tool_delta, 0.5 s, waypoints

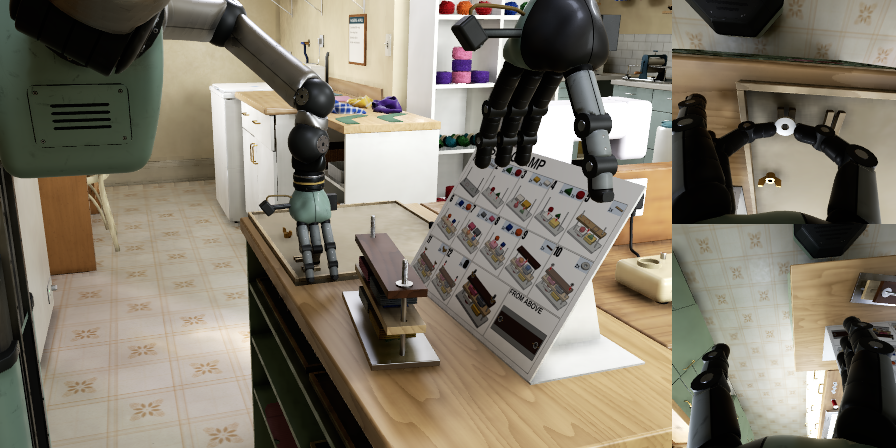R 192 119 589, 0 100 0, -30 0 95, 126, tips 0 -75 145, 23 74 147, 0 74 147, -23 74 147. L -51 434 1206, 0 100 0, -29 0 96, 18, tips 0 20 129, 23 -89 139, 0 -16 131, -23 -89 140. Base. Camera 461, 0 28 96, 100 0 0

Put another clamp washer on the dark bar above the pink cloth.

R501500499t500500500i500500500m500500500r500500500 L483461401501500541485t500496499i500502502m500505498r500506503 B500500500
